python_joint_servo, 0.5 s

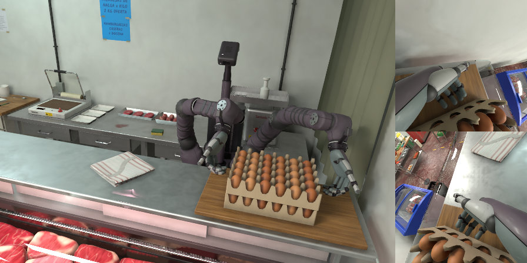R joints -28 39 30 65 -65 75 169, 706 126 108, 68 55 -48, 18 -77 -62, 0, tips 72 103 96, 22 56 134, 6 56 142, -11 52 134, -30 48 115. L joints 1 26 -21 44 2 67 86, 710 484 103, 68 -52 -51, -17 -80 58, 0, tips 74 -101 96, 22 -54 133, 5 -56 142, -12 -52 135, -29 -47 115. Torso joints 537. Camera 1664 246 669, -89 -21 -40, -25 97 5
right.servo_j([-0.494, 0.687, 0.530, 1.131, -1.138, 1.314, 2.941])
right.gripper.move(0.000)
right.move_thumb(0.072, 0.103, 0.096)
right.move_index(0.022, 0.056, 0.134)
right.move_middle(0.006, 0.056, 0.142)
right.move_ring(-0.011, 0.052, 0.134)
right.move_little(-0.030, 0.048, 0.115)
left.servo_j([0.009, 0.447, -0.369, 0.761, 0.029, 1.161, 1.500])
left.gripper.move(0.000)
left.move_thumb(0.074, -0.101, 0.096)
left.move_index(0.022, -0.054, 0.133)
left.move_middle(0.005, -0.056, 0.142)
left.move_ring(-0.012, -0.052, 0.135)
left.move_little(-0.029, -0.047, 0.115)
torso.move(0.537)

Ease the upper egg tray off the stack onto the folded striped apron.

right.servo_j([-0.514, 0.693, 0.512, 1.204, -1.149, 1.277, 3.013])
right.move_thumb(0.074, 0.102, 0.097)
right.move_index(0.022, 0.055, 0.134)
right.move_ring(-0.011, 0.051, 0.134)
left.servo_j([-0.129, 0.325, -0.436, 1.046, -0.041, 1.009, 1.565])
left.move_thumb(0.075, -0.100, 0.096)
left.move_middle(0.005, -0.057, 0.142)
